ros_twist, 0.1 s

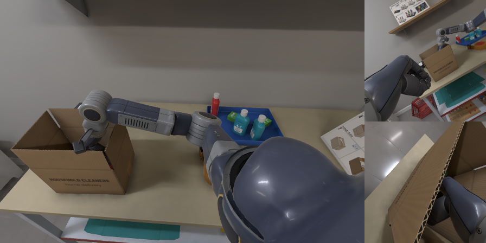R 542 -121 141, -17 -21 -96, 73 63 -26, 40, tips 16 19 124, 21 73 125, 3 75 125, -13 71 122, -28 74 109. L 397 343 352, 9 -50 -86, -51 72 -47, 0, tips 15 -41 123, 21 -51 125, 5 -50 125, -13 -51 122, -28 -53 109. Base. Head -45 41. Camera 93 -59 631, 53 -54 -65, -71 -70 0

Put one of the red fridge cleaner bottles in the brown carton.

right_twist: {linear: {x: 0.000, y: 0.000, z: 0.000}, angular: {x: 0.00, y: 0.00, z: 0.00}}
right_gripper: {position: 0.047}
right_thumb: {thumb_x: -0.002, thumb_y: 0.011, thumb_z: 0.000}
right_index: {index_x: 0.000, index_y: 0.000, index_z: 0.000}
right_middle: {middle_x: 0.000, middle_y: 0.006, middle_z: 0.011}
right_ring: {ring_x: 0.000, ring_y: 0.000, ring_z: 0.000}
right_little: {little_x: 0.000, little_y: 0.000, little_z: 0.000}
left_twist: {linear: {x: 0.000, y: 0.000, z: 0.000}, angular: {x: 0.00, y: 0.00, z: 0.00}}
left_gripper: {position: 0.000}
left_thumb: {thumb_x: 0.000, thumb_y: 0.000, thumb_z: 0.000}
left_index: {index_x: 0.000, index_y: 0.000, index_z: 0.000}
left_middle: {middle_x: 0.000, middle_y: 0.000, middle_z: 0.000}
left_ring: {ring_x: 0.000, ring_y: 0.000, ring_z: 0.000}
left_little: {little_x: 0.000, little_y: 0.000, little_z: 0.000}
cmd_vel: {linear: {x: 0.000, y: 0.000}, angular: {z: 0.00}}
head: {pan: 0.00, tilt: 0.00}
